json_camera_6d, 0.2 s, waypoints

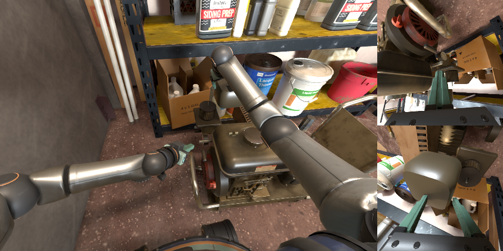R 155 -192 716, 22 10 97, -93 31 18, 65. L 8 87 643, 47 -9 88, -84 -37 41, 0. Camera 1040, 0 -68 -73
{"right": {"position": [0.155, -0.192, 0.716], "rotation": [0.279, 0.946, -0.165, -0.935, 0.306, 0.179], "gripper": 0.065}, "left": {"position": [0.008, 0.087, 0.643], "rotation": [-0.286, 0.927, 0.245, -0.838, -0.366, 0.406], "gripper": 0.000}}

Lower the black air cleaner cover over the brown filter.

{"right": {"position": [0.155, -0.193, 0.715], "rotation": [0.281, 0.946, -0.163, -0.933, 0.308, 0.183], "gripper": 0.056}, "left": {"position": [0.007, 0.094, 0.659], "rotation": [-0.307, 0.900, 0.309, -0.813, -0.417, 0.407], "gripper": 0.000}}
